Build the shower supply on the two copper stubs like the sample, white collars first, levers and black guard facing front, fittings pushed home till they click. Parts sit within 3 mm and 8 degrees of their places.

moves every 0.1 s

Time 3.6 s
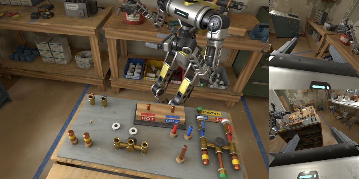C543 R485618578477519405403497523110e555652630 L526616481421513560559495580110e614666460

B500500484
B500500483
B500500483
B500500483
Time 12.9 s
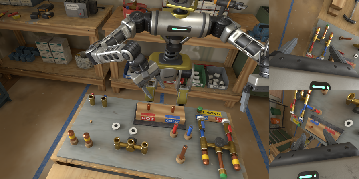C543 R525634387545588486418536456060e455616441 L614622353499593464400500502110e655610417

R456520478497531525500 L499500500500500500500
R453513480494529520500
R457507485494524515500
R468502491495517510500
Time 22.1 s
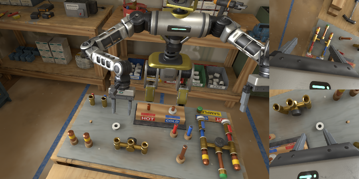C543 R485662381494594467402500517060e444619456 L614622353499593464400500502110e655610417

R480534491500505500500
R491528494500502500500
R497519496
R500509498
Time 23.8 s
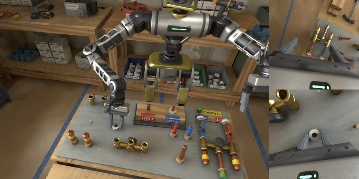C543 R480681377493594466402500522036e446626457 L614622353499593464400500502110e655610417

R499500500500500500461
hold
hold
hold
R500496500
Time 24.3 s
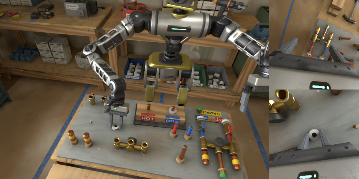C543 R479681377493594467402500522036e446625457 L614622353499593464400500502110e655610417

R500489500
R503478502
R510467505500499500500e496487497
R520464509500498500500
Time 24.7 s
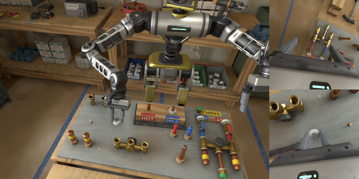C543 R482669379493594466402500521036e445622457 L614622353499593464400500502110e655610417

R532469515501496500500
R541475519501495500500
R544479520500495500500
R545481521500495500500
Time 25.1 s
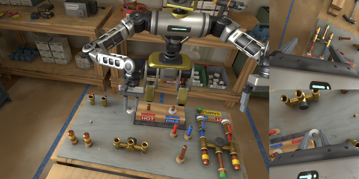C543 R500659387495594466401500514036e447621452 L614622353500593464400500502110e655610417

R545481521500494500500
R543485520501494500500
R540493518501495500500
R529503514500497500500
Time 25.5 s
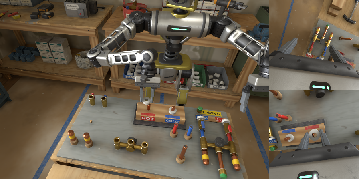C543 R518654395497594466400500506036e455622443 L614622353500593464400500502110e655610417

R514511507
R504512502
hold
hold
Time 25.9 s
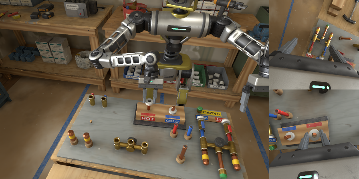C543 R520657397498594466400500506036e457624442 L614622353499593464400500502110e655610417

hold
R499504499
R499508499
R499512500
R500514500
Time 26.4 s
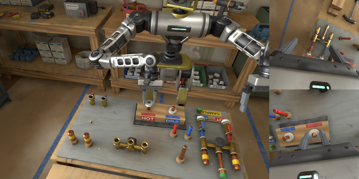C543 R520660396498594466400500506036e457625443 L614622353499593464400500502110e655610417

R500517500
R500519500
R499516500
R500511500
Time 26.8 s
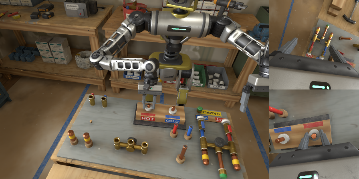C543 R520667396498594466400500506036e457628445 L614622353499593464400500502110e655610417

R500505500
hold
hold
R500500500500500500516
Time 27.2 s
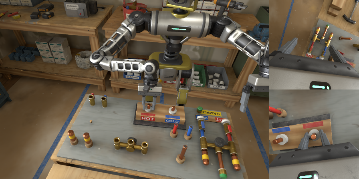C543 R520669396498594466400500506036e457629445 L614622353499593464400500502110e655610417

hold
hold
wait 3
R500499500
R500493501
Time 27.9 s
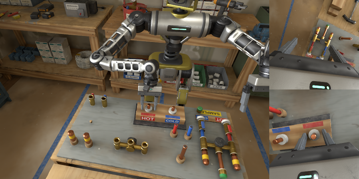C543 R520669396498594466400500506052e457629445 L614622353499593464400500502110e655610417

R499484503
R496471506
R490461510
R476463513501502500500
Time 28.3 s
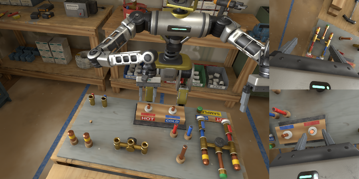C543 R517655400498594466400500506052e455624445 L614622353499593464400500502110e655610417

R461473514502504500500e471478523
R452486514502504500500
R448495513502505499500
R447499513502505500500
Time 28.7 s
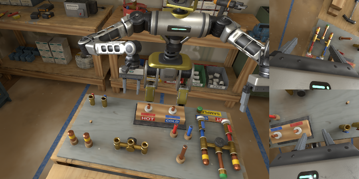C543 R495649406496595469401500514052e441616459 L614622353499593464400500502110e655610417

R447499513502505500500
R447500513502505500500
R447500513502505500500
R447500513502505500500
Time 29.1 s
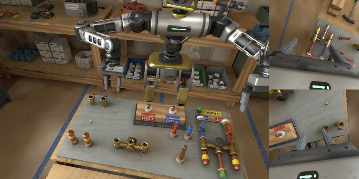C543 R472649412494596472402500521052e432605482 L614622353499593464400500502110e655610417

R447502513502505500500
R449508512502504500500
R452518510502504500500
R461531505501504500500
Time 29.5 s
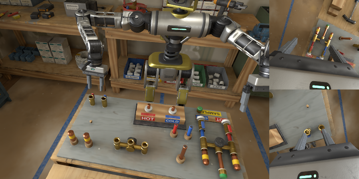C543 R450655416493596475404500527052e431594497 L614622353499593464400500502110e655610417

R471541501
R483545498500501500500
R493542496
R498532497
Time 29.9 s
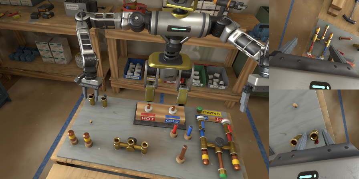C543 R444673415493597475404500528052e431597496 L614622353499593464400500502110e655610417

R500520498
R500509499
hold
hold
hold
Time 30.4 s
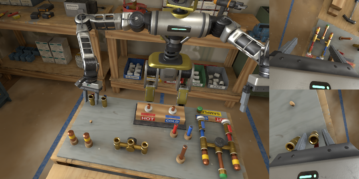C543 R444677415492596475404500529052e431599494 L614622353499593464400500502110e655610417

R500499500500500500460
R501499499500500500460
R501500499500500500460
R500500500500500500490
R500500500500500500490
R500500500500500500490
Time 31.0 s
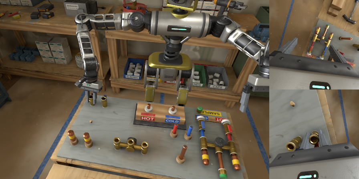C543 R444677415492597475404500529027e431599494 L614622353499593464400500502110e655610417

R500496500
R500490500
R500479500
R500468500
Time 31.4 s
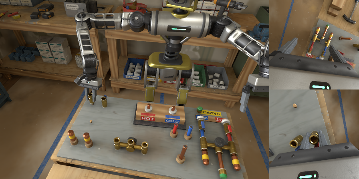C543 R444670415492597475404500529027e431597495 L614622353499593464400500502110e655610417

R505461499500495500500
R512456497501487500500
R520460495501478500500
R527471493500470500500
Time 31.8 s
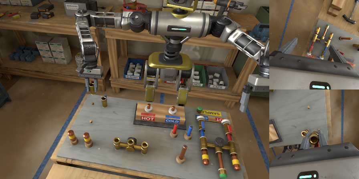C543 R450653413498597474400499504027e431595497 L614622353499593464400500502110e655610417

R530482493500467499500
R530489493500466499500
R530492493500466500500
R530494493500466500500
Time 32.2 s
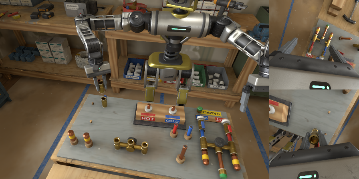C543 R464648410512597477411500454027e431599491 L614622353500593464400500502110e655610417

R530494494500466500500e501511478
R530495494500466500500
R530494494499466500500
R529495495500466499500
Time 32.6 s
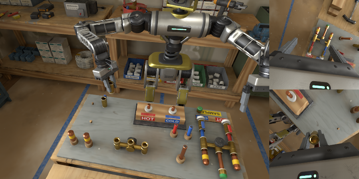C543 R477646408522597486446500416027e432605480 L614622353500593464400500502110e655610417

R528495495500466500500
R529494495500466500500
R529494495500466500500
R528494495500467500500
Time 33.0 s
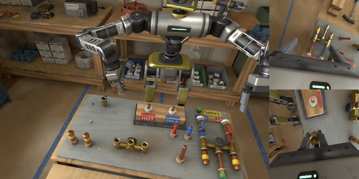C543 R489644406526597499495500400027e437610466 L614622353500593464400500502110e655610417

R528495495500467500500
R528495495500466500500
R528494495500466500500e518498468
R527494495500466500500e516485470
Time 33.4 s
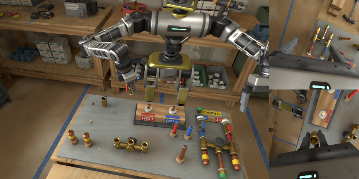C543 R502641403523597512545500411027e444612451 L614622353500593464400500502110e655610417

R526495495500466500500e516479472
R526495495500466499500e519480472
R527498495500466499500e522484473
R526503494499467500500e523484475
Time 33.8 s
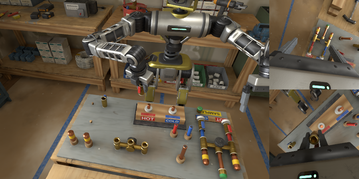C543 R513640401514596522583500445027e453604439 L614622353500593464400500502110e655610417

R524513494499469500500e522491479
R520527495500474500500e521504483
R513531497500483500500e514510490
R505524499499492500500
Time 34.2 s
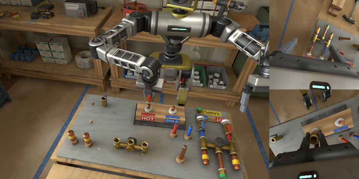C543 R521651399506597525597500475027e462603431 L614622353500593464400500502110e655610417

R501514500
hold
R500501500
hold
hold
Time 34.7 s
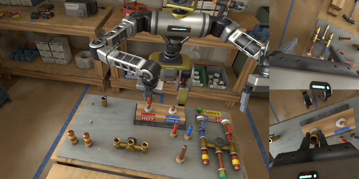C543 R521654399506597525597500476027e462605432 L614622353499593464400500502110e655610417

R500503499
R500508499
R500513499
R499516500
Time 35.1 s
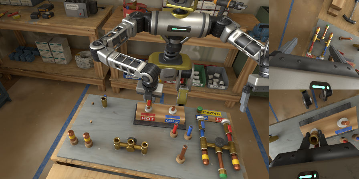C543 R521657399506597525597500476027e462607432 L614622353499593464400500502110e655610417

R500516500
R500518500500500500500
R500519501
R500523501
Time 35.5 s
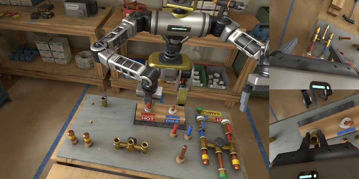C543 R521661399506597525597500476027e462609432 L614622353499593464400500502110e655610417

R500520501
hold
hold
hold
R500511501
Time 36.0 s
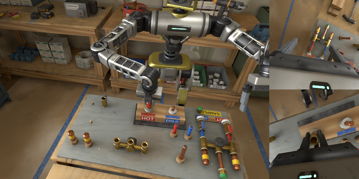C543 R521662399506597524597500476027e462609432 L614622353499593464400500502110e655610417

R500504500
R500500500
R500498500
R500497500
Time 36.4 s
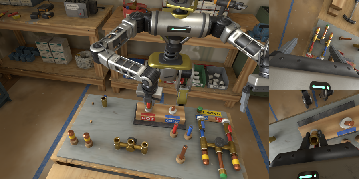C543 R521662399506597525597500476027e462609432 L614622353499593464400500502110e655610417

hold
hold
R500498500500500500525
hold
hold
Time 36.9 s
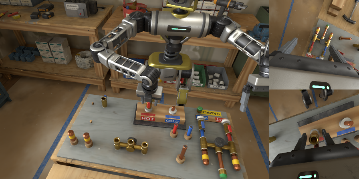C543 R521661399506597525597500476052e462609432 L614622353499593464400500502110e655610417

hold
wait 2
R500496500
R500489499
R498477498500503500500
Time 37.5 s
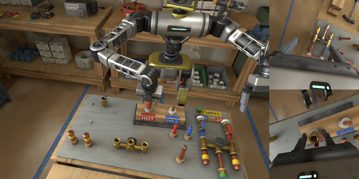C543 R521659399506597525597500476052e462608432 L614622353499593464400500502110e655610417

R494464497500508500500
R488462498500517500500
R483473502501527499500
R480486505501533499500
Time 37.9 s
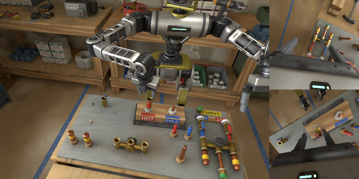C543 R516645399512597523588500452052e457602435 L614622353499593464400500502110e655610417

R479495506500535500500
R479501506500535500500
R479504506500535500500
R478505507500535500500
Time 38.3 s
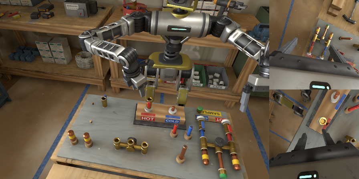C543 R507644401522597513551500414052e446602447 L614622353499593464400500502110e655610417

R478506507500535500500e479497532
R478506506501535500500
R478506506501535500500
R477506506500535500500
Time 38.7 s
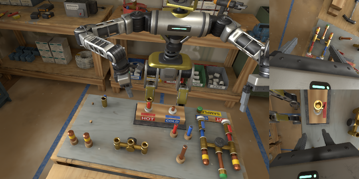C543 R498646404526597502507500400052e438601460 L614622353499593464400500502110e655610417

R477506506500535500500
R477506507500535500500
R476506506500535500500
R476506506500535500500
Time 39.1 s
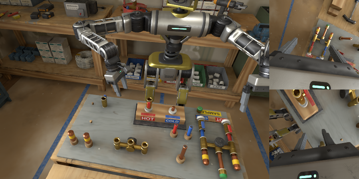C543 R486649407523596487449500414052e433600474 L614622353499593464400500502110e655610417

R476506507500535500500
R476506507500535500500
R475507507501535500500
R475508507501535500500
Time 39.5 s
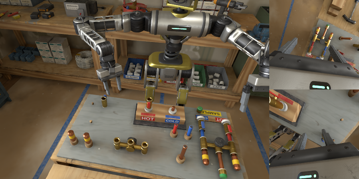C543 R477652410514596478416500446052e431599484 L614622353499593464400500502110e655610417

R475511507500535500500
R475518506500535500500
R475528506500534500500
R480536503500527500500
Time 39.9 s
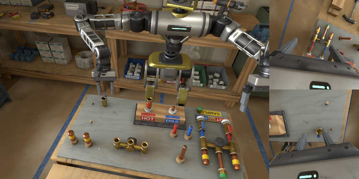C543 R465660413500597474400500502052e431598490 L614622353499593464400500502110e655610417

R488542499500516500500
R495537496500507500500
R498526497
R500514499
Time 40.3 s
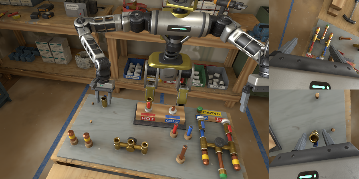C543 R461676412496597475402500517052e431602487 L614622353499593464400500502110e655610417

R500505499
hold
hold
hold
R501500500500500500460
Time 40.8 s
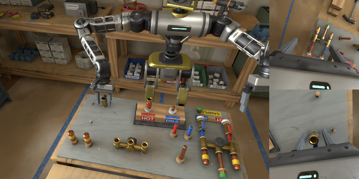C543 R461677412496597475402500517052e431602487 L614622353499593464400500502110e655610417

R501500500500500500460
R501500500500500500460
R501499500
R501493500
